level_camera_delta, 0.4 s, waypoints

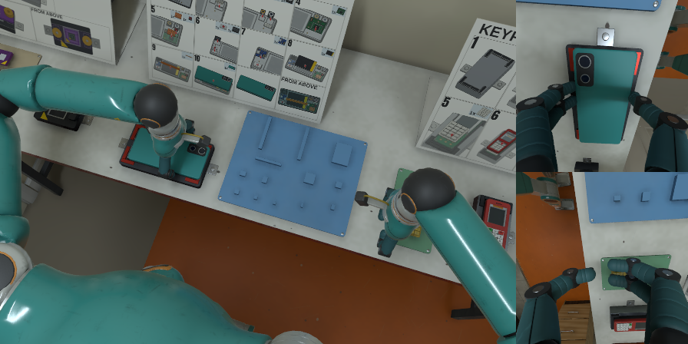R 235 853 184, 0 100 1, 30 0 96, 15, tips 0 -17 130, 12 15 131, -12 15 131. L -184 906 357, -3 100 2, -29 1 -96, 73, tips 0 46 145, 12 -43 147, -12 -43 146. Base. Camera 1794, -1 94 33, 100 1 0

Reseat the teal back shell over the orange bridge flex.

R500500500500500500501t500500500i500501500m500500500 L500486502500500500485t500491499i500507499m500507499 B500500500
